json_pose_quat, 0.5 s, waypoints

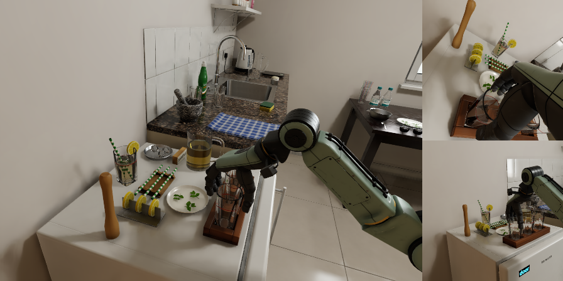R 473 -46 110, 0 0 -100, 95 -32 0, 84, tips 19 4 149, 27 108 150, 5 108 150, -16 108 146. Camera 407 459 527, 22 -87 -45, -95 -29 9
{"arm": {"position": [0.473, -0.046, 0.110], "rotation": [0.001, 0.813, 0.582, -0.001], "gripper": 0.084, "thumb": [0.019, 0.004, 0.149], "index": [0.027, 0.108, 0.150], "middle": [0.005, 0.108, 0.150], "ring": [-0.016, 0.108, 0.146]}}

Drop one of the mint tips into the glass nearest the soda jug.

{"arm": {"position": [0.472, -0.046, 0.128], "gripper": 0.085, "thumb": [0.019, 0.004, 0.148]}}
